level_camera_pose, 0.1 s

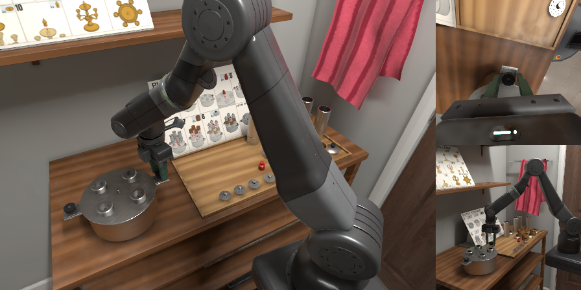R -181 578 582, 0 100 0, 70 0 -72, 38. Base. Camera 703, 0 63 78, 100 1 0
R455645396500600500570500428038 B500500500

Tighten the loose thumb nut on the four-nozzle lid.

R455645395500600500594500467038
